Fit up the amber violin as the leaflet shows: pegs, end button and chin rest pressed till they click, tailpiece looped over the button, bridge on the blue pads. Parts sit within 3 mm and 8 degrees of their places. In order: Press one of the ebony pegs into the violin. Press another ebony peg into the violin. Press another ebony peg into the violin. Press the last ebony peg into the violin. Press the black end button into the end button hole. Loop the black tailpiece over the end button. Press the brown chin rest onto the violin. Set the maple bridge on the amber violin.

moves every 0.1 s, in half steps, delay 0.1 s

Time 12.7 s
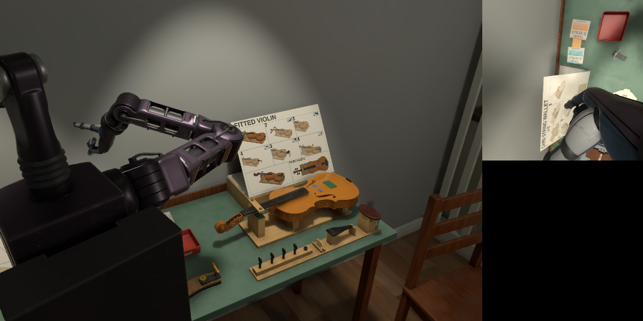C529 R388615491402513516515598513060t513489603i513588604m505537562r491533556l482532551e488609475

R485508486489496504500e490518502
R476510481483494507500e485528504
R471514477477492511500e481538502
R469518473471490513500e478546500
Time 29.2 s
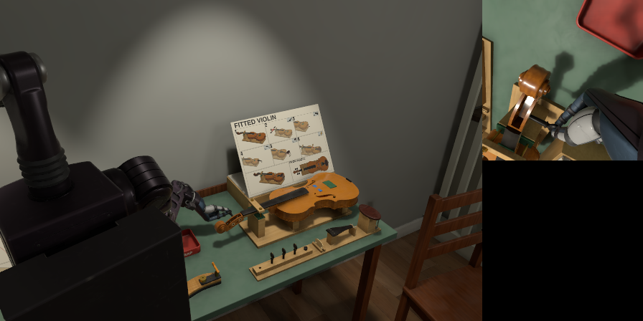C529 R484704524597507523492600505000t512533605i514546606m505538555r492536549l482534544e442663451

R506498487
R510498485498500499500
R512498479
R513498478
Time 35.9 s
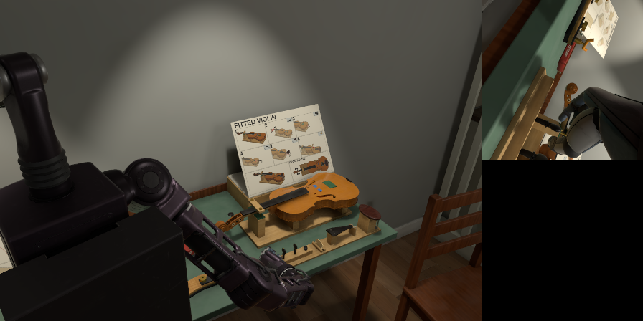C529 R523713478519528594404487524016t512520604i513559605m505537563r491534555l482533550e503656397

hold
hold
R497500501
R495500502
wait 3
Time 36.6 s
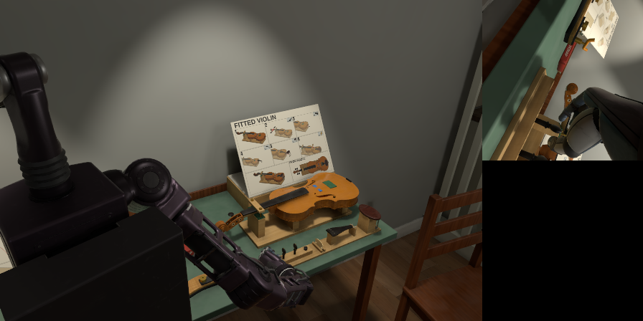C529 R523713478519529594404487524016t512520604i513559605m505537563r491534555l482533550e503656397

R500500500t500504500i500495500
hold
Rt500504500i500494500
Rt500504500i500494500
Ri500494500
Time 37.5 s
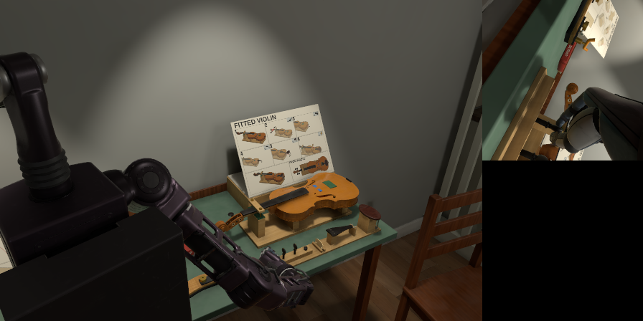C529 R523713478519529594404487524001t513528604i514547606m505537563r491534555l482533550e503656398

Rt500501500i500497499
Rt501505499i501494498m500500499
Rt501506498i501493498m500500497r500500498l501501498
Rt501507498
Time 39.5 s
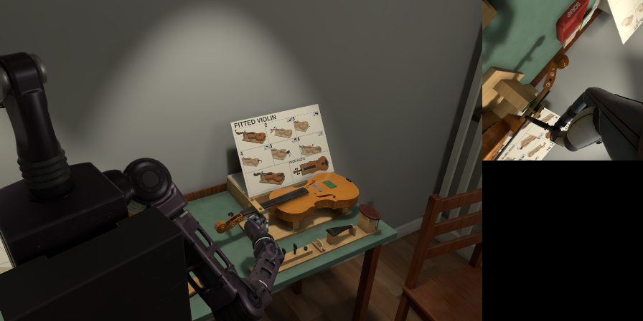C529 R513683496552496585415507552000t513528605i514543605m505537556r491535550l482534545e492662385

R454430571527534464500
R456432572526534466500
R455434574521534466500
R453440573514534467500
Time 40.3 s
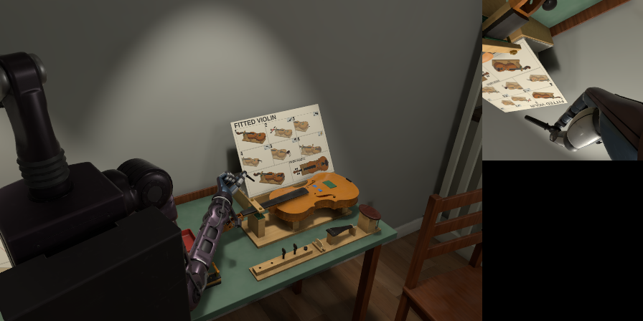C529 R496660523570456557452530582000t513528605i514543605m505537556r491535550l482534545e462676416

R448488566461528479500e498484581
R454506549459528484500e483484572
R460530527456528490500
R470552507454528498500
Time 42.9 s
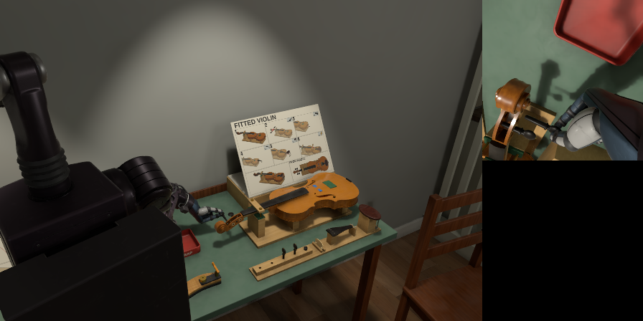C529 R478707525598508520490599510000t513528605i514543605m505537556r491535550l482534545e440660454

hold
R499498497
hold
R497502496498500499500
R496504494497500496500
R496504494497500496500
R497504492
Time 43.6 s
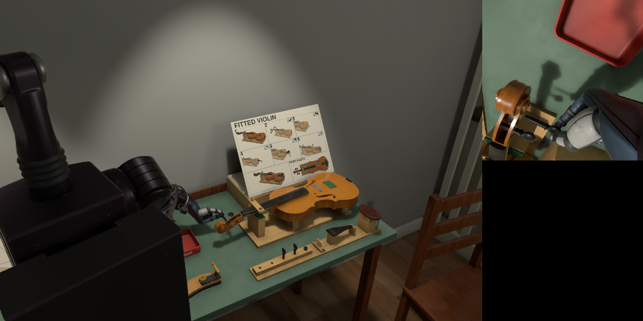C529 R478708525598507520492599508000t513528605i514543605m505537556r491535550l482534545e440660454

R499500493
hold
R502498496
hold
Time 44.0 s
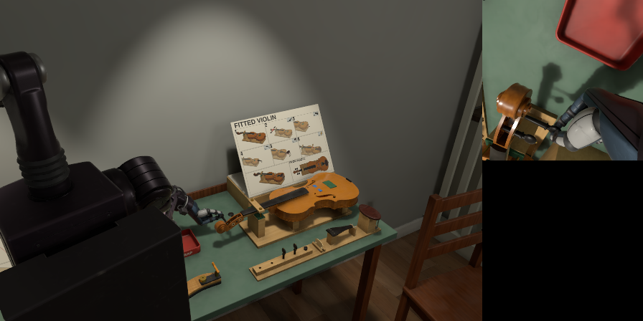C529 R478708524598507520492599508000t513528605i514543605m505537556r491535550l482534545e440660454

hold
R499498497
hold
R499498497499500497500
R500498496
R501498494501500498500
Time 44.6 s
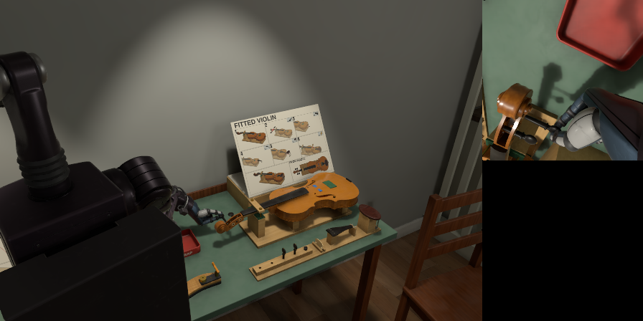C529 R478708524598506520493599507000t513528605i514543605m505537556r491535550l482534545e440660454

R503500490
hold
R504498493
hold
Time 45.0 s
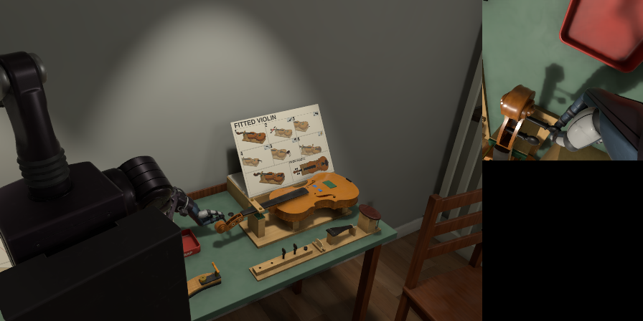C529 R479708523598505520493599508000t513528605i514543605m505537556r491535550l482534545e440662452

hold
hold
R500498496t502513496i501494498
R501498494t503523490i503483492
R502498492t505533483i506472484r500500499
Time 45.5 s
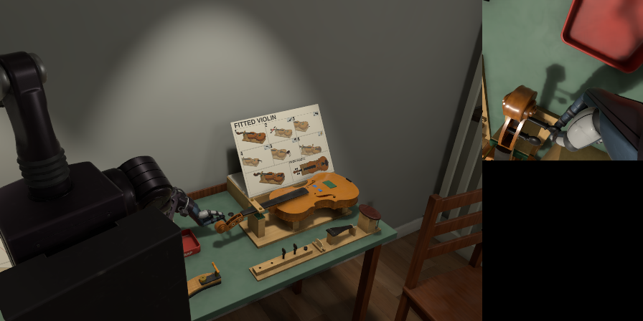C529 R479708522598505520493599508000t513529604i514543606m505537556r491535550l482534545e441662451

R503498490t505535480i507469479m500500498r500501498l500500499
R503500490t505533481i507467478
R504500488m500500498r500501498l500501499
R507498486t506532482m500501498l500501499
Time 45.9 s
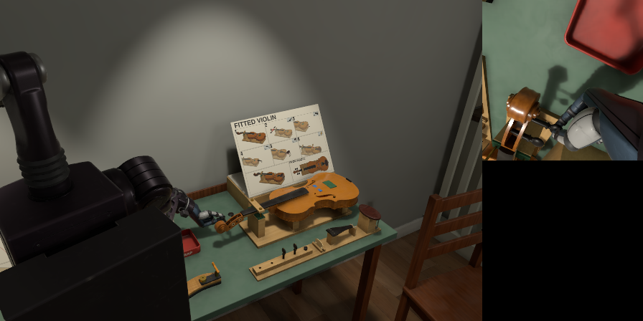C529 R479708521598506520493599508000t512532603i514544606m505537554r491536548l482535544e441663450

R511496483
R512496481
R512498481
R513498478
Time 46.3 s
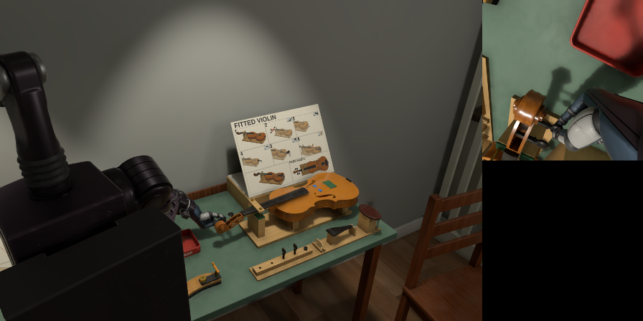C529 R480708519598506520493599508000t511532603i514545606m505538553r492536547l481535543e441665447

R514498476
R514498476
R515498478t513530483i508466478
Rt511529484i508465477
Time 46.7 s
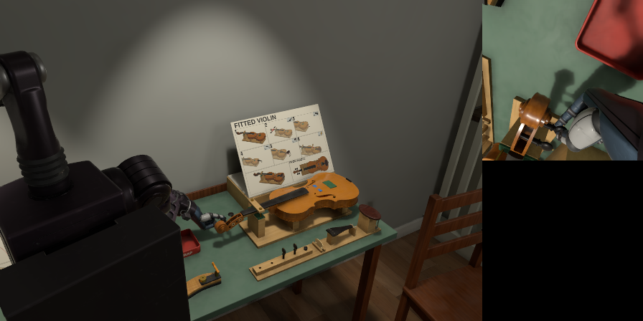C529 R481708518598506521492599509000t505533602i514545606m505538553r492536547l481535543e441667444

hold
hold
R511498483
R508498488
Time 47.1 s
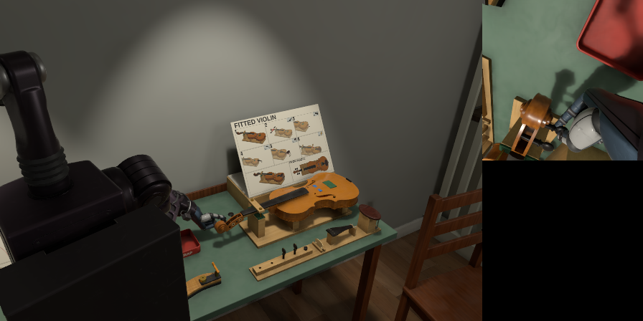C529 R481708517598506521492599509000t504534602i514545606m505538553r492536547l481535543e442667444

R505500494
R501498498
R499498502
hold
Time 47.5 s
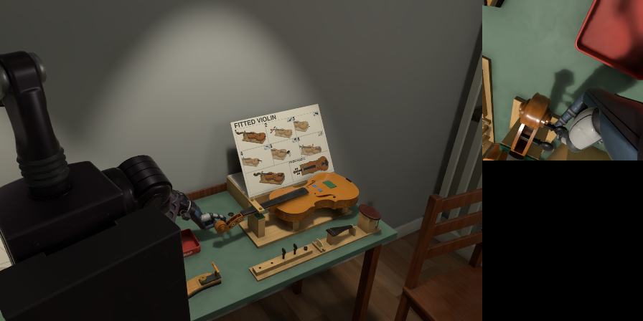C529 R481708518598506520493599508000t506533602i514545606m505538553r492536547l481535543e441666446

R500500500
hold
hold
hold
R503498495
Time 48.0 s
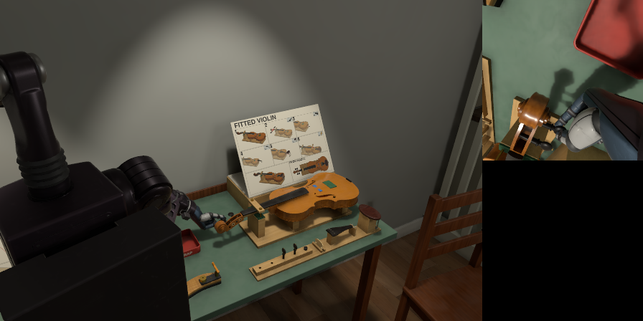C529 R481708518598505520493599508000t506533602i514544606m505538553r492536547l481535543e441665447

R504498491
R509498487
R511498483
R514498480
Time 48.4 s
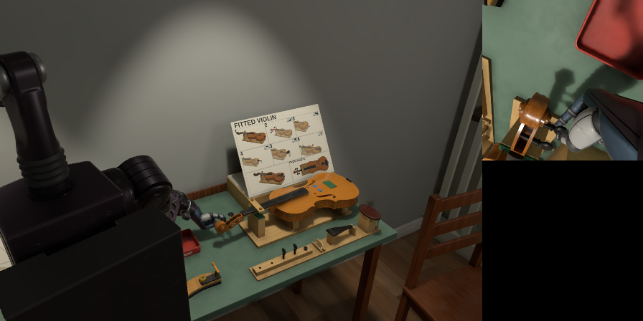C529 R481708518598506520492599509000t505533602i514545606m505538553r492536547l481535543e442667445

R516498477
R518498478
hold
hold
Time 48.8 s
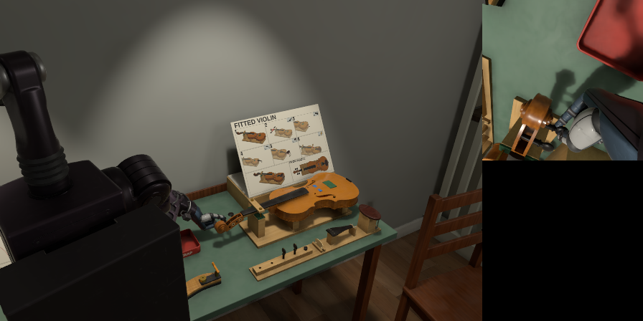C529 R481708517598506521492599509000t504534602i514545606m505538553r492536547l481535543e442668443

R515498478
hold
R513498478
R512498477
hold
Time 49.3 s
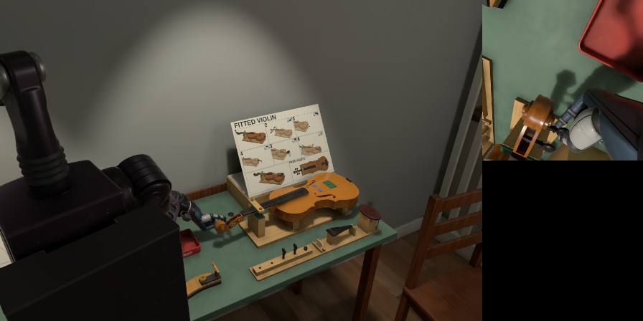C529 R481708515598506520492599509000t502534601i515540604m505538553r492536547l481535543e442668442

R513496491499502497500t514529485i506472481
R512504499t508513494i501494496
Rt507508497m500499501
Rt507510496i501496497
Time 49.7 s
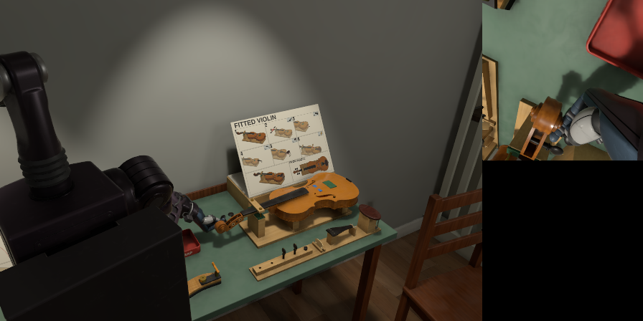C529 R484708515598505519493599508000t510551595i518522595m505539553r492536547l481535543e443668442

Rt506510495i502492493
Rt505510494i502491492
Rt505510494
R499498497i502493495
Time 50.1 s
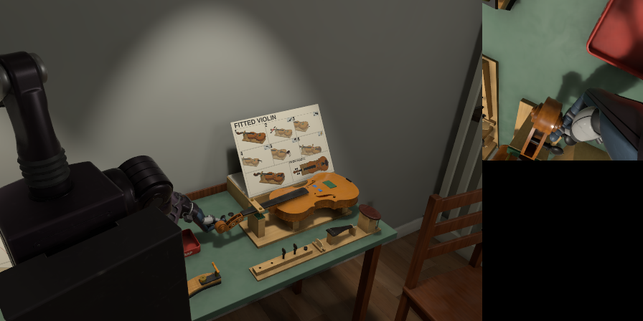C529 R483708515598505519493599508000t510552595i518523596m505540554r492536547l481535543e442668443

Rt504509494i502494495m500499499
hold
Ri503492493
Rt503507495i503495496r500501499l500500499
R496498498t502500500i501502502m500500499r500501498l500501498
R493498501t501492504i498509506m500501498
R487498503t501485506i499516509r500501498
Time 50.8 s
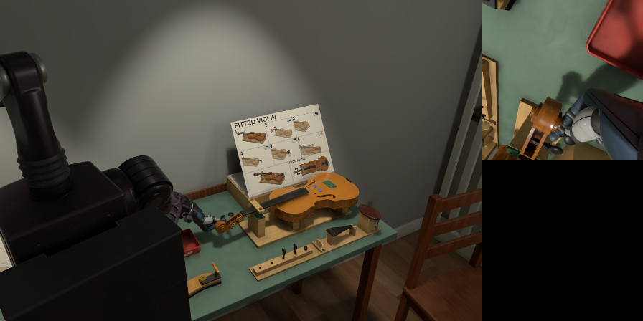C529 R483708515598505519493599508000t510551595i518522595m505541553r492537546l481536542e442668443

R483498507t500484507i499517509m500498500r499500500l501499501
R478498509t501487505m500497501r500499502l501498502
R475496510t502493503i501508504m500497503r500498504l501498503
R477496506t503505498i502494497m500498503l501499503
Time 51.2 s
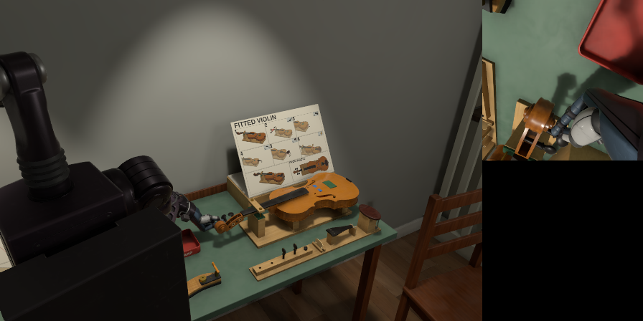C529 R479708517598505520493599508000t508540600i517534602m505538554r492536547l482534543e440666445

R482498505t506517491i505482488
R487498503t507522487i506478483m500500499r500501500l500501500
Rt507519489i505483486r500501498l500501499
Rt507515492i503490491m500500498
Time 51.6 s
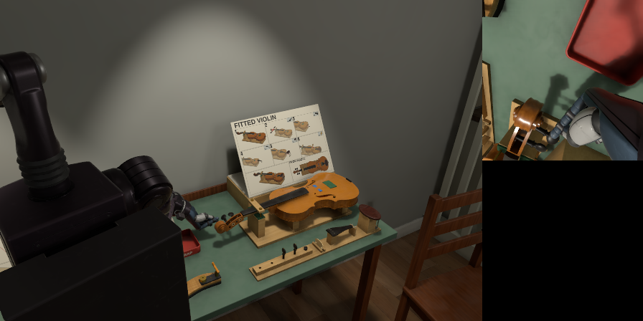C529 R476708518598505519493599508000t509549596i518521594m505538555r492535549l482535544e439665446

Rt506511494i502496497l500500499
Rt505503498i501503503m500500498r500501498l500500498
R499500497t503495502i499509507m500500498
Rt502489505i499515509m500500499
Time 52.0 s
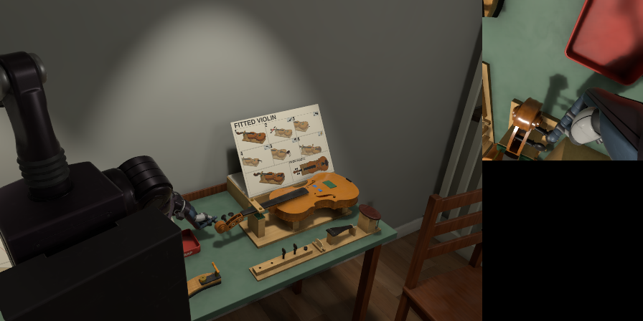C529 R476708518598505520493599508000t510550595i518522595m505539554r492536547l482535543e439665446

R498500499t501488505i499516509r500499500l500500501
R496500500501500503500t500480506i499524508m501498503r500500503l501499503
R492500503t500476505i500528506m500498506r500497508l501498505
R491500505502500505500t500476504i499528505m500497508
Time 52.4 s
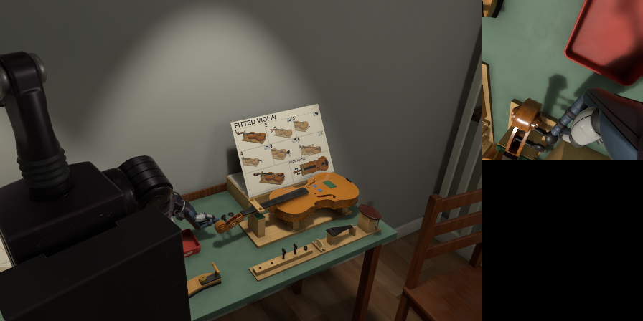C529 R476708518598506520492599508000t508537600i517538603m505538555r492536548l482534544e439665447

R491500505t502485502m500499506l500499503
Rt502493501i498507500
Rt502498501r500500502l500500501
R498498499502500501500i498500499l500500501
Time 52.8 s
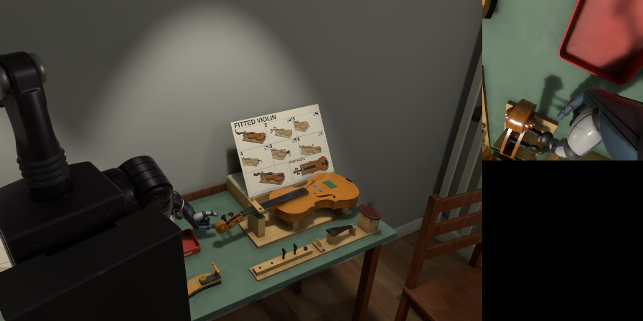C529 R475708519598508520491599509019t510517604i515561607m505536562r492533554l482533548e438665447

Rt502501500i499499499l500500501
Rt501501500i499499499l500500501
Rt501501500l500500501
Rt501501500l500500501
Ri499500500
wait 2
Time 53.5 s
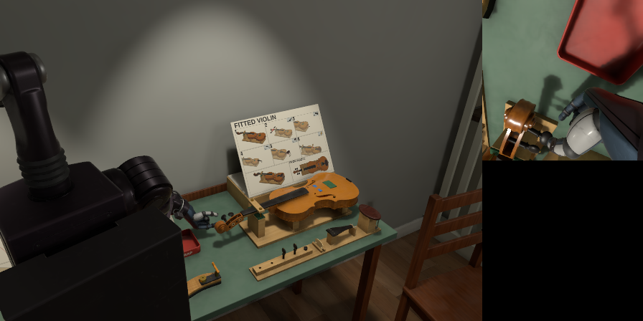C529 R475708519598508520490599510017t512519604i513560605m505536562r492534556l482533549e438665447

R505500498
R509502500
R515504501
R518506504
R516504503
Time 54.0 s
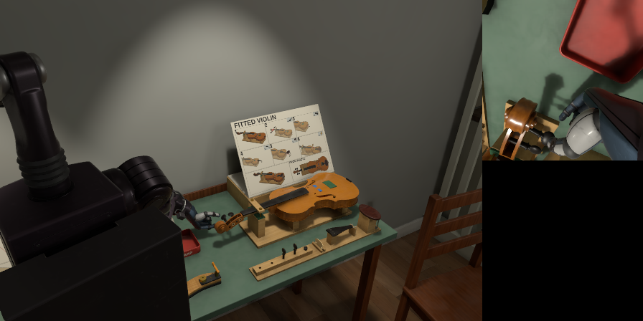C529 R477709519598508520490599510017t512519604i513560605m505536562r492534556l482533549e440664448

R512500504
R510498503
R512498504
R510498503
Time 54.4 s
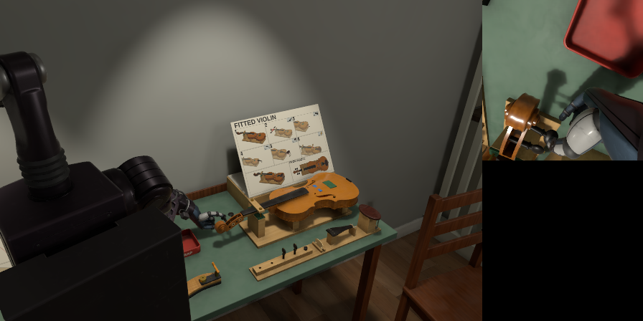C529 R480710521598508520490599510017t513519604i513560606m505536562r492534556l482533549e441664449

R508498502
hold
hold
Rt500501501
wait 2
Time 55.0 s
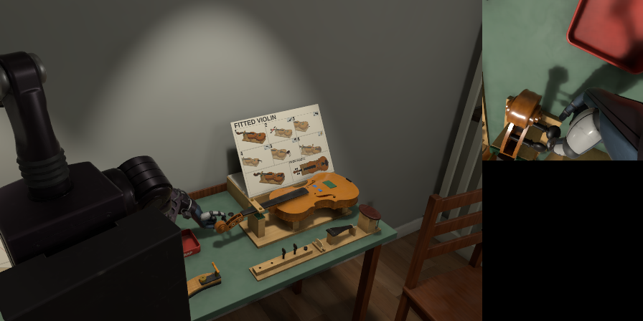C529 R481710521598508520490599510017t513519605i513560606m505536562r492534556l482533549e442664450

Rt500501500
R501500498
hold
R502502496
R504502497
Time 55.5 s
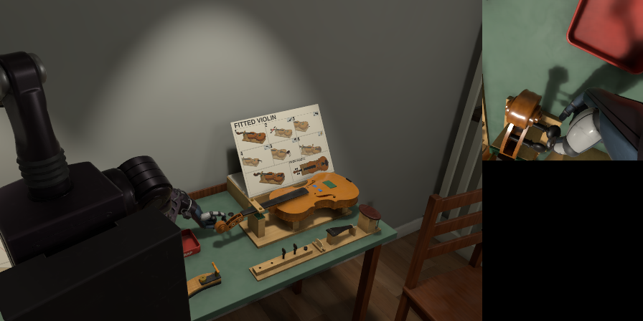C529 R481710521598508520490599510017t513519605i513560605m505536562r492534556l482533549e442664450

R504502497
R505502498t500501499
hold
Rt501501499
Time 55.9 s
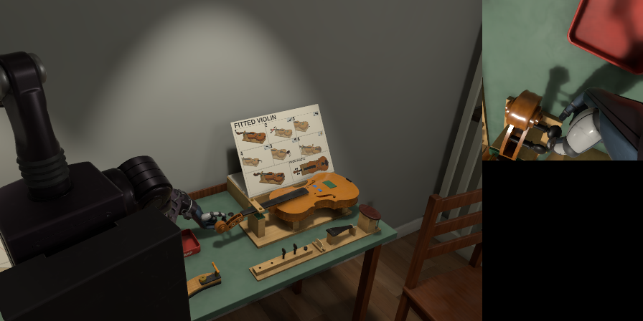C529 R481710521598508520490599510018t512518604i513560605m505536562r492534556l482533549e443664450

hold
Rt501502500
hold
Rt502503500
R501498498
R501496498t502503500
R501494498502500496500
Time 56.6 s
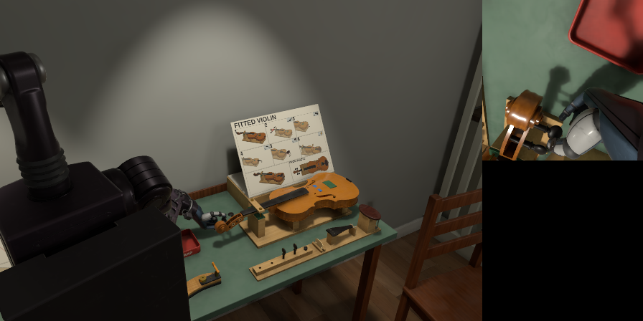C529 R482710521598508520490599510017t512519604i513560605m505536562r492534556l482533549e443664450

R499492497504500491500
R497494496508500484500
R496496496511498478500
R496496496514498476500t499499501
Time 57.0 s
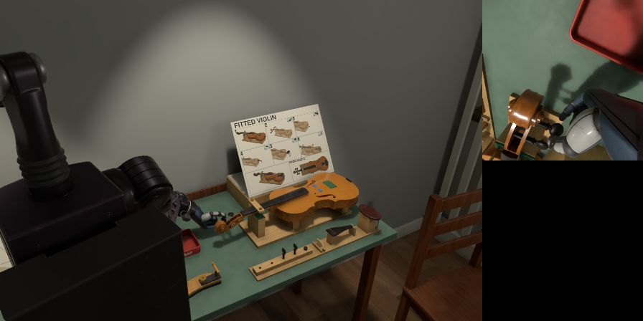C529 R481709521598497520500599514015t514521604i513560606m505536562r492534556l482533549e443664449

R496496496514500476500t499498500
R496498496513500478500
R497498496509500482500
R499498497505500489500
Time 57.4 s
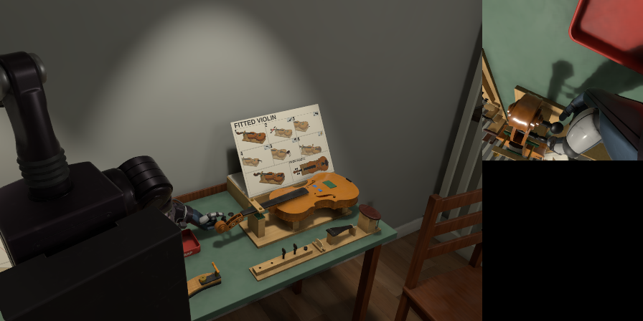C529 R481708520596481519515596523017t513519604i513560606m505536562r492534556l482533549e443663451

R498498499503500495500
hold
R499498497
hold
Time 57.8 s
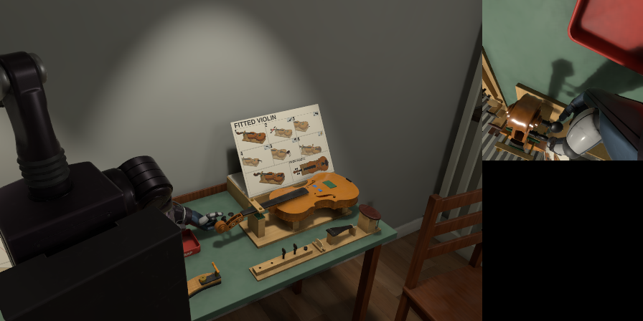C529 R481708520596478519517596524017t513519604i513560605m505536562r492534556l482533549e443662452

hold
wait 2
Rt500504500i500494500
hold
Rt500504500i500494500
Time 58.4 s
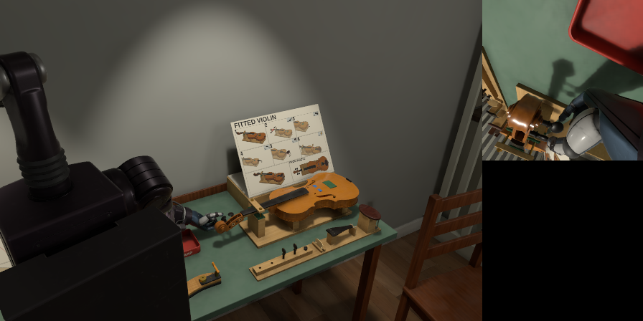C529 R481708520596478519517596524012t513522604i513556606m505536562r492534556l482533549e443663451

Rt500504500i501494500
Ri501494500
Rt500503500i501494500
Rt499503500i500494500
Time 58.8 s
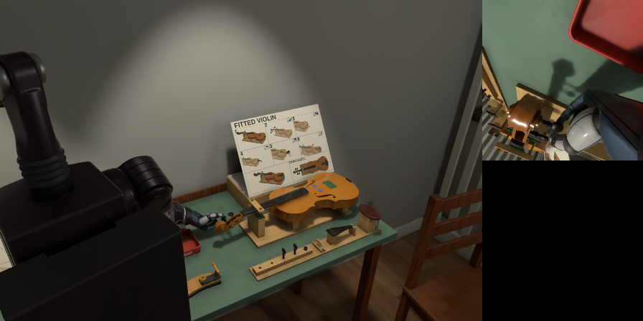C529 R481708520596478519517596524006t513525604i514550606m505536562r492534556l482533549e443663451

Rt499504500i500494500
Rt500504500i501494499
Rt500504500i501495499
Rt501502500
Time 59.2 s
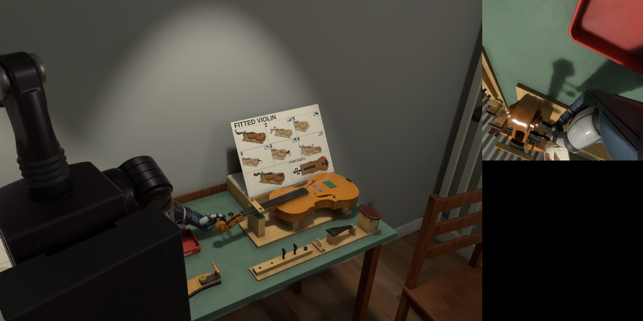C529 R481708520596478519517596524000t512528605i514545606m505536562r492534556l482533549e443663451

Rt501506498i501492497m500500498r500500498l501500499
Rm500500497l501500498
Rt501508498r500500497
Rm500500497l500500498
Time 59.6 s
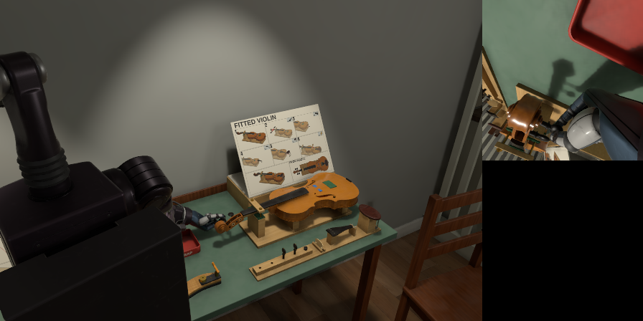C529 R481708520596478519517596524000t513528604i514544605m505537559r492533553l482533548e443663451

Rm500500497r500500498l500500498
Ri501493498r500500498
hold
hold
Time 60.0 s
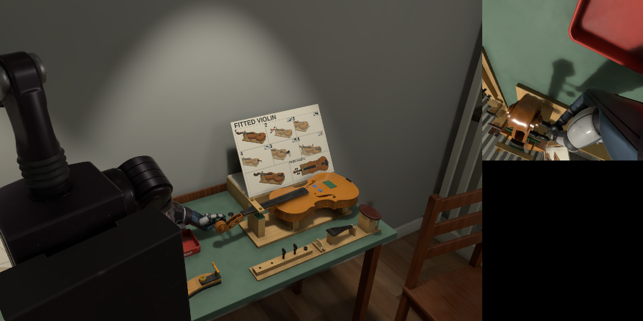C529 R481708520596478519517596524000t512528605i514544606m505537557r492533551l482533546e443663451

hold
Rm500501499r500501499l500501499
hold
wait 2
R499498497498500504500
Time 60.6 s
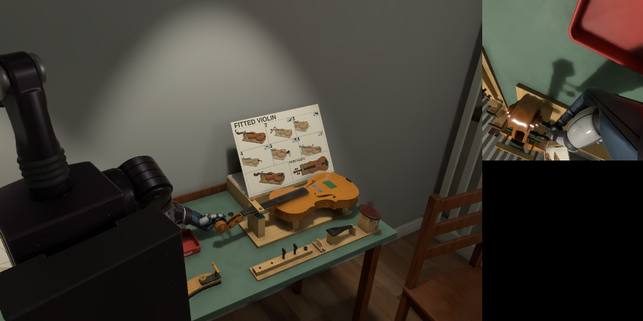C529 R481708520596478519517596524000t512528605i514544606m505538556r492534550l482534545e443663451

R499496497496500509500
R498496499493500514500
R498496499491500518500
R499496497490500520500
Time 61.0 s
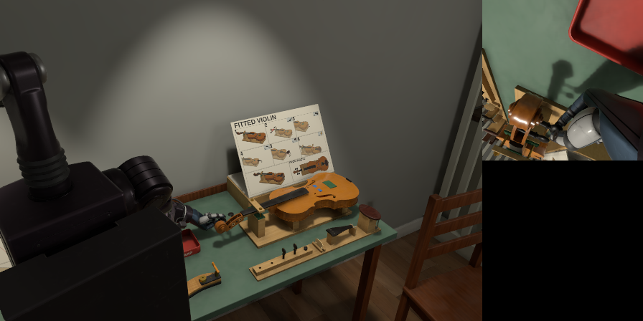C529 R480708520597488520509598519000t513528605i514543606m505538556r492534550l482534545e442664449

R499496497490500520500
R499496497490500520500
R499494497491500518500
R499494497490500515500
